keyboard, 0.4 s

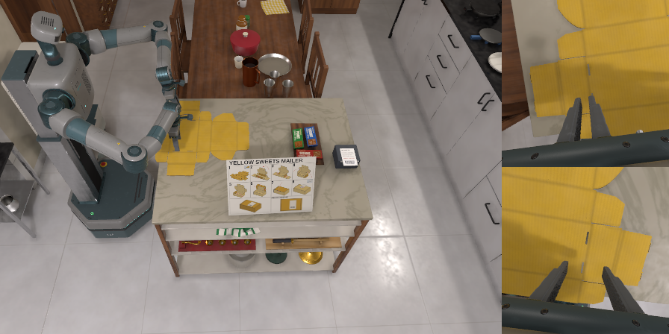R -345 1560 1242, -1 100 0, 3 0 -100, 70. L -367 1551 1492, 17 98 1, 3 1 -100, 15. Base. Camera 1637, 3 82 57, 100 -3 0

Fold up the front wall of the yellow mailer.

R> d37 f32 w42 L> a67 f26 s48 e1 l1
